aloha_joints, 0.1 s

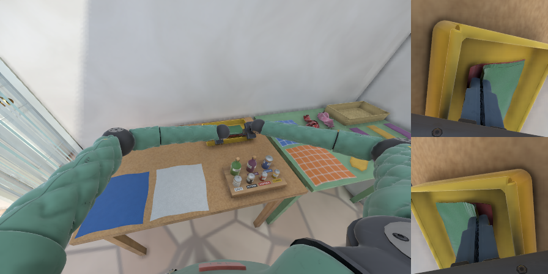R joints 56 65 -78 101 40 -47 -36, 835 -462 29, 62 -1 -78, -78 1 -62, 2. L joints 73 4 -99 82 -146 75 1, 834 -239 28, 63 0 -78, 78 0 63, 2. Torso joints 730. Base. Head -12 42. Camera 146 -25 694, 72 -15 -68, -21 -98 0
[1.273, 0.065, -1.735, 1.432, -2.554, 1.304, 0.023, 0.02, 0.982, 1.135, -1.353, 1.770, 0.702, -0.821, -0.630, 0.02, 0.730, 0.000, 0.000, 0.000, -0.210, 0.734]

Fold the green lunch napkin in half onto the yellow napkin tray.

[1.274, 0.065, -1.735, 1.432, -2.553, 1.304, 0.022, 0.13, 0.982, 1.136, -1.353, 1.772, 0.703, -0.821, -0.630, 0.13, 0.729, 0.000, 0.000, 0.000, -0.210, 0.734]
